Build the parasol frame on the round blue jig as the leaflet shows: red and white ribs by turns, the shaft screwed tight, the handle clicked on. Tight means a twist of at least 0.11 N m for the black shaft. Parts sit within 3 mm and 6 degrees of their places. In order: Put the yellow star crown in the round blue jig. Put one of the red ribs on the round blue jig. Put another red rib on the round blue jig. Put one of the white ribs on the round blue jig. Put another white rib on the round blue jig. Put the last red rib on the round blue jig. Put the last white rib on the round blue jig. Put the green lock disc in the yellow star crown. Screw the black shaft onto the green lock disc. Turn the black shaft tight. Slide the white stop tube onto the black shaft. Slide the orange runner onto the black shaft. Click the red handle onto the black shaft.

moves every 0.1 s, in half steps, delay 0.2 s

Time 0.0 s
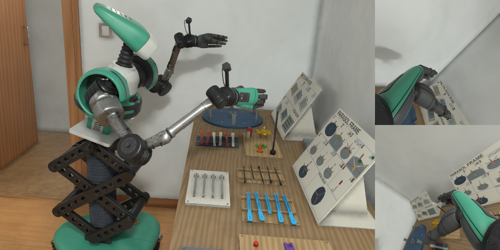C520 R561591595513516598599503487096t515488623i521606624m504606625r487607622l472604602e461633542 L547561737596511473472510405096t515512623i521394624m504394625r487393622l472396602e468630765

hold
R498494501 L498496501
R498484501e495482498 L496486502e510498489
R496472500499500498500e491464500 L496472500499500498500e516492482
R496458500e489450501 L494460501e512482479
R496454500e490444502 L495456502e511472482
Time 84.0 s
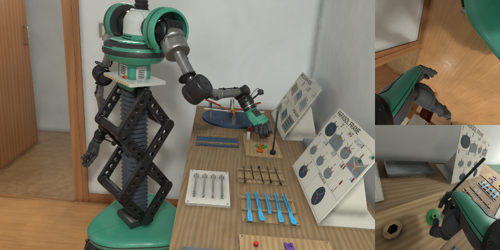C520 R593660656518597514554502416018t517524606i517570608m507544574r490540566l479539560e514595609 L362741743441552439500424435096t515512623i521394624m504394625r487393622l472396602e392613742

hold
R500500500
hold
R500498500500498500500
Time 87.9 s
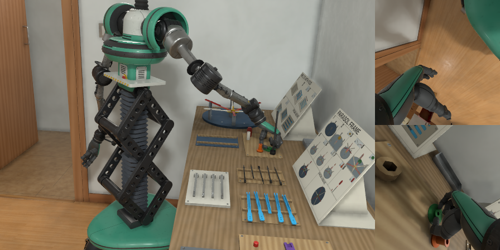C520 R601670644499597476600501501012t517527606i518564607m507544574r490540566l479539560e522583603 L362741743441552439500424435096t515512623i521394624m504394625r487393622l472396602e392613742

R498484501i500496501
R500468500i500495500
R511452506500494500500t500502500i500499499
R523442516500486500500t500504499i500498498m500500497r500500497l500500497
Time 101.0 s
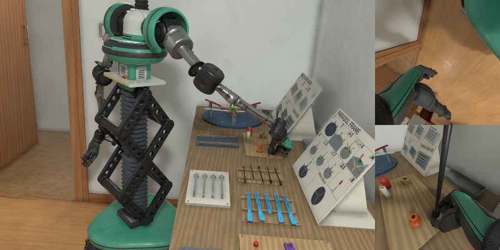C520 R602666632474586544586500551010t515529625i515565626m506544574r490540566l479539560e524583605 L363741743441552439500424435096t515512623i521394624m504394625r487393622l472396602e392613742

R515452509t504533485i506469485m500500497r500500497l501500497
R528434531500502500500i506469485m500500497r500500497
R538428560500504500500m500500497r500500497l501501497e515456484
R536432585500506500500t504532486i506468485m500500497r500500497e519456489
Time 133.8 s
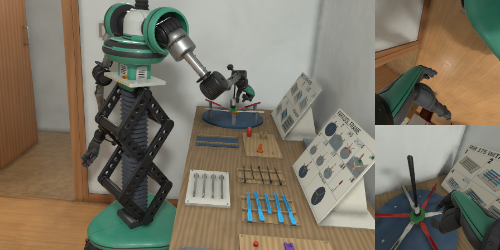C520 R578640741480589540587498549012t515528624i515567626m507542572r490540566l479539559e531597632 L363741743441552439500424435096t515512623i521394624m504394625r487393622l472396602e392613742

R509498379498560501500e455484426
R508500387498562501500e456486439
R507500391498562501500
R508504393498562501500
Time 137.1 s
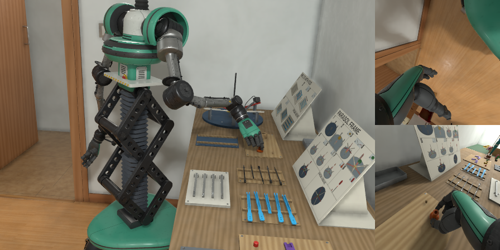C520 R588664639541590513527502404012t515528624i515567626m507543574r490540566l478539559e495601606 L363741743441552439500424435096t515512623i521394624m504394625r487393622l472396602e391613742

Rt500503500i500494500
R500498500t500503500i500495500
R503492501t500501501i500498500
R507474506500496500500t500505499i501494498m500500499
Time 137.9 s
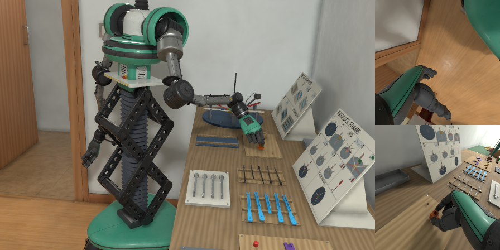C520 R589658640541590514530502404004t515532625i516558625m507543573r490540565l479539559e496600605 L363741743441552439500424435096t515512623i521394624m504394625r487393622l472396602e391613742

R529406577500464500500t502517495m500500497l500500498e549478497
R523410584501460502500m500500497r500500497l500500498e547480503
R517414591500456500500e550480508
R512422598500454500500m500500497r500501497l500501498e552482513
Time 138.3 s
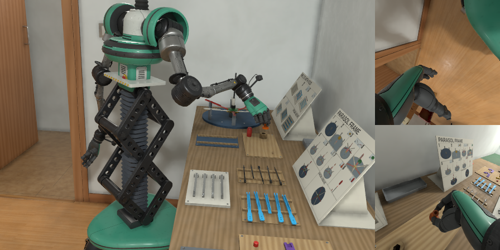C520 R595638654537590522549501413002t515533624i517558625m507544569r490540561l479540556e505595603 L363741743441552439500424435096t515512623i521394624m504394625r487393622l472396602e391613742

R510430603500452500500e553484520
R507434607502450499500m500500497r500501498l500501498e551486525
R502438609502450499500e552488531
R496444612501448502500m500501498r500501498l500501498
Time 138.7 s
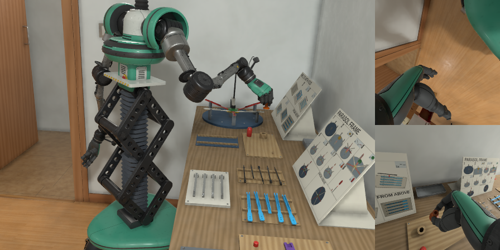C520 R597621675528590532575501434002t515534624i517558626m507544566r490541558l478540553e516591606 L362741743441552439500424435096t515512623i521394624m504394625r487393622l472396602e392613742

R493448615501448502500
R490454619502448499500
R486458619502448499500t503516495m500501499r500501499
R482462618503450501500
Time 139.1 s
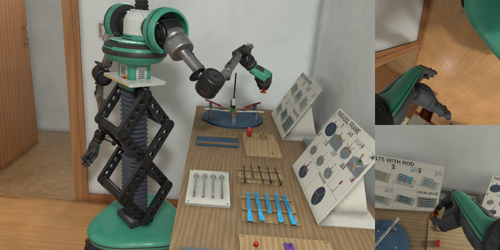C520 R596609698514591540594501466003t515534624i517558626m507545564r490542556l478542551e527590615 L363741743441552439500424435096t515512623i521394624m504394625r487393622l472396602e391613742

R478464620503452501500
R470468622504454500500
R464472622504456498500
R455478617502460499500
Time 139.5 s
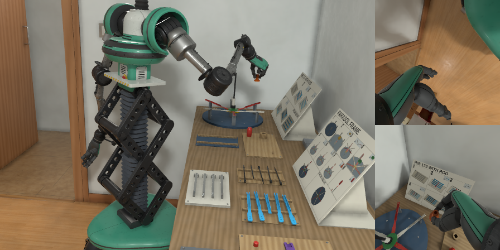C520 R592601724498591542600501502003t515533624i517558626m507546563r490543556l478542551e536591630 L363741743441552439500424435096t515512623i521394624m504394625r487393622l472396602e391613742

R447484610500466500500e515494577
R436490591503472501500
R434498568503478501500
R442506537502486499500
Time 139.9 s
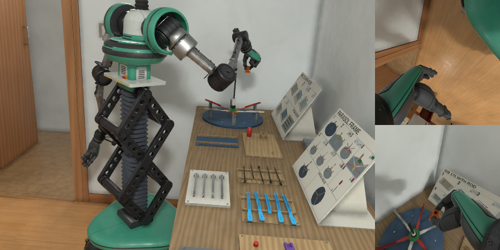C520 R583596748487591540595500531003t515533624i517558626m507546563r490543556l478542551e541590647 L363741743441552439500424435096t515512623i521394624m504394625r487393622l472396602e391613742

R458510515502492499500
R479508503501496502500
hold
Rt504517495
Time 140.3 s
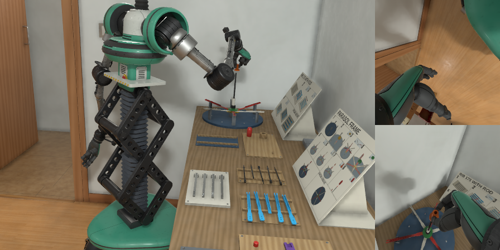C520 R571596757482590539591499542003t515533624i517558626m507546563r490543556l478542551e540591653 L363741743441552439500424435096t515512623i521394624m504394625r487393622l472396602e391613742

R500500500
R500500500
R503500501497500497500
R505502502494500496500
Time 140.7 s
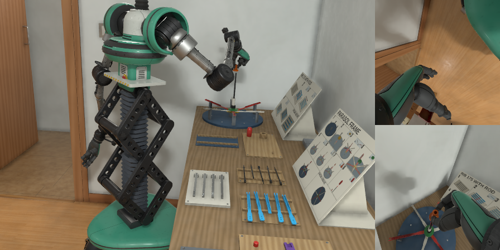C520 R570597758481590539590500543003t516534624i517558626m507546563r490543556l478542551e540592653 L363741743441552439500424435096t515512623i521394624m504394625r487393622l472396602e391613742

R503504503
R501506502
R500508500
R499510498
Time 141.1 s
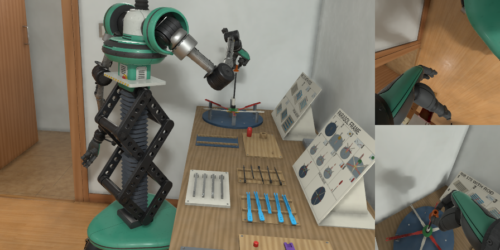C520 R571597758483591537590500543003t517534624i517558626m507546563r490543556l478542551e540591654 L363741743441552439500424435096t515512623i521394624m504394625r487393622l472396602e391613742

R500512500
R500518500
R500534500
R500554500
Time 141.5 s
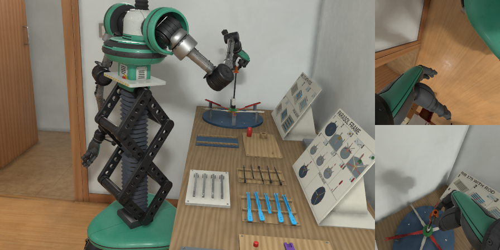C520 R571599758483591537590500543003t517534624i517558626m507546563r490543556l478542551e539592653 L363741743441552439500424435096t515512623i521394624m504394625r487393622l472396602e391613742

R500576500
R500592500t501516494
R500598500
R500592500e480518485
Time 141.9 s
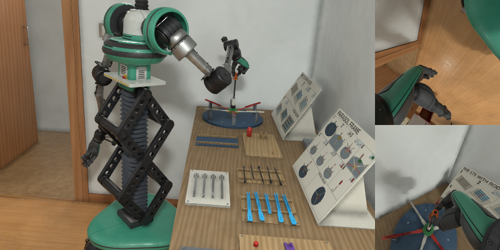C520 R571611758483591537590500543003t517534624i517558626m507546563r490543556l478542551e536595651 L363741743441552439500424435096t515512623i521394624m504394625r487393622l472396602e391613742

R499574498
R499552498
R500534500
R500520500
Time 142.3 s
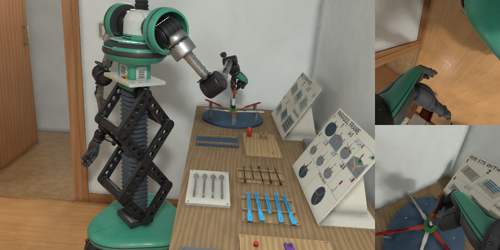C520 R571629758483591537590500543003t516534624i517558626m507546563r490543556l478542551e532599648 L362741743441552439500424435096t515512623i521394624m504394625r487393622l472396602e392613742

R500510500
hold
hold
hold
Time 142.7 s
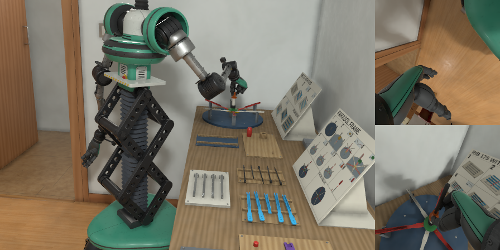C520 R571635758483591537590500543003t516534624i517558626m507546563r490543556l478542551e531601648 L363741743441552439500424435096t515512623i521394624m504394625r487393622l472396602e392613742

hold
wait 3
Rt501508497i501491497
Rt500501500i500499500
Rt500499500i500501500
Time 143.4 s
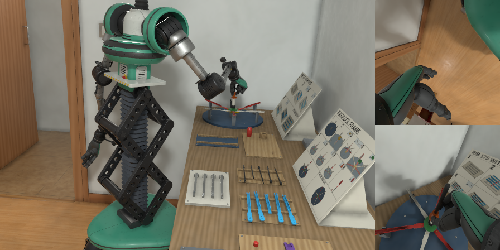C520 R571635758483591537590500543003t516534624i517558626m507546563r490543556l478542551e531601648 L363741743441552439500424435096t515512623i521394624m504394625r487393622l472396602e392613742

Rt500499500i500502500
Rt500498500i500502500
Rt500498500i500502500
Rt500493500i499508500m500498503r500500503l500499503
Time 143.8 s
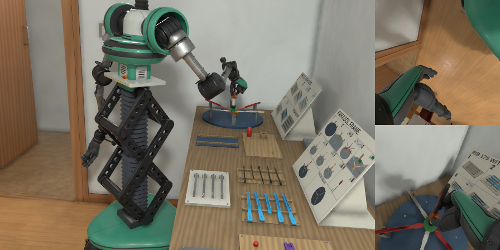C520 R571635758483591537590500543007t516531624i517561626m507546563r490543556l478542551e531601648 L363741743441552439500424435096t515512623i521394624m504394625r487393622l472396602e392613742

Rt500495500m500499506r500499503
Rm500500507r500498507l501498506
Rt499499500i499501499m500500506r500499504
Rm499499505r500499503l500500503
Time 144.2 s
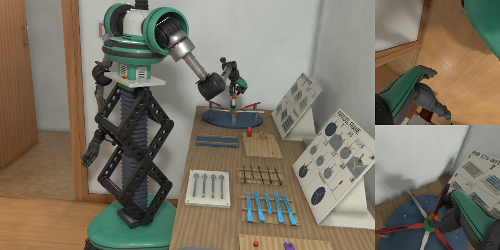C520 R571635758483591537590500543015t516526624i516568626m507544567r490542559l478541553e531601648 L363741743441552439500424435096t515512623i521394624m504394625r487393622l472396602e392613742

Ri499500500r500500502l500500502
R506496489m500500502
R515490467m500500502r500500502
R521486451500502500500r500500502l500500501
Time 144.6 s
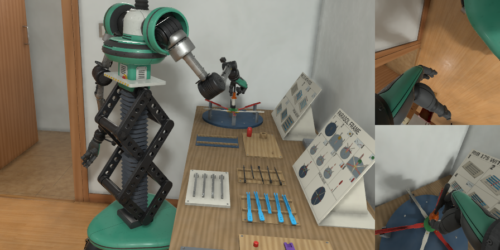C520 R571635758483591537590500543016t515525624i515569625m506543573r490541563l478540558e531601648 L363741743441552439500424435096t515512623i521394624m504394625r487393622l472396602e392613742

R523482445500504500500
R521482431500514500500
R517482407500530500500r500500501
R513488389501544502500
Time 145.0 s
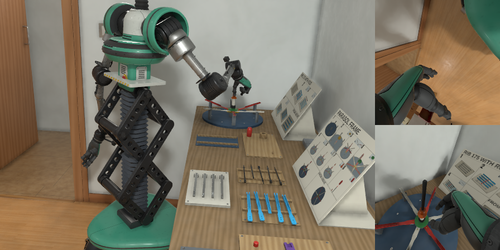C520 R575631747484591538591499540016t515525624i515569626m506543574r490541565l478539559e531599641 L363741743441552439500424435096t515512623i521394624m504394625r487393622l472396602e392613742

R511494385501554502500e469490422
R508500388500558500500e467492434
R509506395500560500500e465498448
R509514399501560502500e462504460
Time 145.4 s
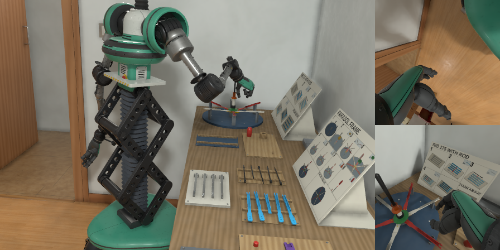C520 R578629724497591542600500508016t515525624i515569626m506543574r490541566l478540559e526597624 L362741743441552439500424435096t515512623i521394624m504394625r487393622l472396602e392613742

R508520402499560503500e461504467
R507534400498560501500e460506474
R507548400500560500500e458512480
R505562414500554500500e460518490
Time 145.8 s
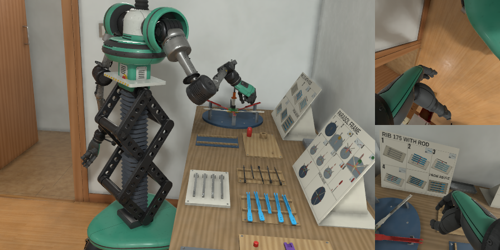C520 R581632703513591540594501465016t515525624i515569626m506543574r490541566l478540559e518597614 L362741743441552439500424435096t515512623i521394624m504394625r487393622l472396602e392613742

R504572437498544501500e467522504
R504570461498532501500e474522514
R500560480500520500500e482518515
R499538494499510498500
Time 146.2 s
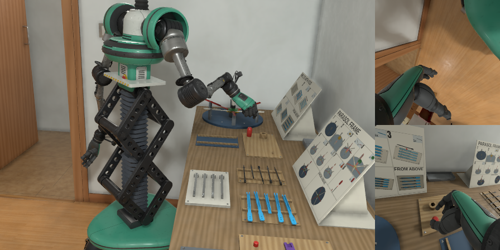C520 R582646686526591533576502435016t515525624i515569626m506543574r490541566l478540559e510600611 L362741743441552439500424435096t515512623i521394624m504394625r487393622l472396602e391613742

R499516498
hold
hold
R500510500t500498500i500502500
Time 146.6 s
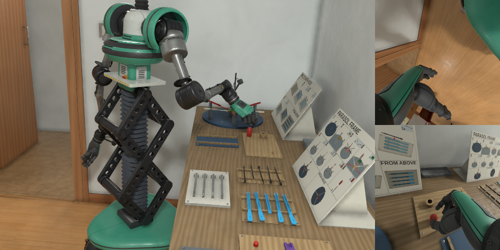C520 R582653685529590531571501430016t515525624i515569626m506543574r490541566l478540559e507603614 L363741743441552439500424435096t515512623i521394624m504394625r487393622l472396602e392613742

R501522502
R501534502501500502500
R500540500
R500538500
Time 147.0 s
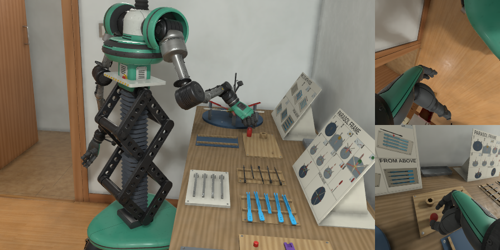C520 R583656685529590531571502430018t515524624i515571626m506543575r490541566l478540559e507603614 L362741743441552439500424435096t515512623i521394624m504394625r487393622l472396602e392613742

R499530498
R498516501
hold
hold
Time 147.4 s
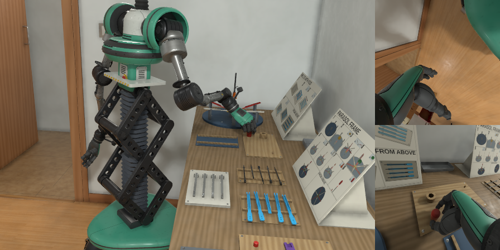C520 R583663685528591532571502430019t515523624i515571626m506543575r490541566l478540559e506605616 L363741743441552439500424435096t515512623i521394624m504394625r487393622l472396602e392613742

hold
R500500500t500505500i500494500
hold
Rt500505500i500493500
Rt500504500i500493500
R500498500t501505499i501493498
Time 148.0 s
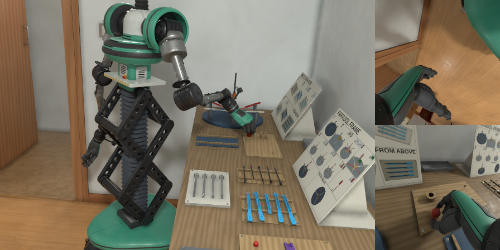C520 R582663685528591532571502430013t515527624i515567626m506543575r490541566l478540559e506605616 L363741743441552439500424435096t515512623i521394624m504394625r487393622l472396602e392613742

R500494500t502518494i503481493m500500497r500500498l501500499
R501474502500496500500t504531488i506471486r500500497l501500497
R499450507500494500500t504535485i506468484m500500497e513486485
R498422519500488500500i507467484m500500497r500500497e520480482
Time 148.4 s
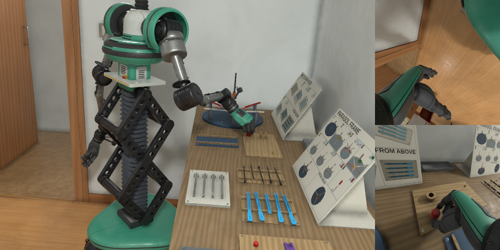C520 R582663685528591532571502430010t515528624i515563625m506543574r490541566l478540559e506605616 L363741743441552439500424435096t515512623i521394624m504394625r487393622l472396602e392613742

R496402530500478500500m500500497r500500497l500500498e527476483
R495394542500472500500m500500497l501501498e532476488
R493394552500468500500m500500497r500500497l501501498e538478496
R492396563500464500500m500500497l500501498e541480508
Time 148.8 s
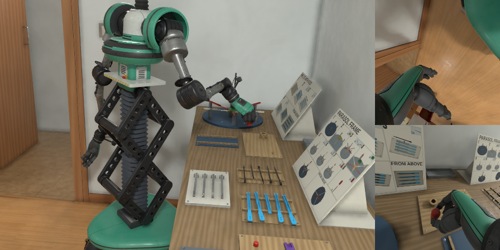C520 R582648689525590534578502437009t515529624i515562625m506544570r491540562l479540556e509601613 L363741743441552439500424435096t515512623i521394624m504394625r487393622l472396602e392613742

R490402570500460500500m500500497r499500497l500500498e544484519
R489410577500458500500e546490529
R487418583500458500500m500500497r500501498l500501498e548494542
R488422589503458501500
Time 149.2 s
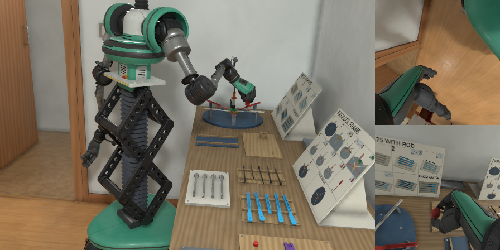C520 R579625702516591539591501459009t515529624i515562625m506544566r490540559l479541553e518597614 L362741743441552439500424435096t515512623i521394624m504394625r487393622l472396602e392613743

R487426596503458501500
R487436601500458500500m500501499r499501499
R486442605500460500500
R486450608503464501500
